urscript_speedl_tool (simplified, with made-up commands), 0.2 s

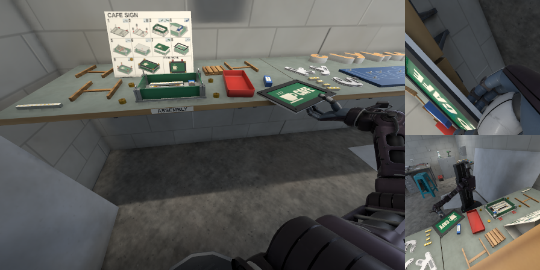R 444 269 503, -51 -39 77, -12 91 39, 30, tips 12 18 104, 18 60 105, 3 61 105, -11 61 102, -23 63 92. Base. Head -28 42. Camera 1098, 0 67 74, 100 0 0

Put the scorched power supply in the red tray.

speedl(in_tool([0.000, -0.049, -0.101, 0.00, 0.00, 0.00]), a=5)
rq_move(161)
set_thumb([0.000, 0.000, 0.000])
set_index([0.000, 0.000, 0.000])
set_middle([0.000, 0.000, 0.000])
set_ring([0.000, 0.000, 0.000])
set_little([0.000, 0.000, 0.000])
set_base([0.000, 0.000, 0.00])
set_head([0.00, 0.00])
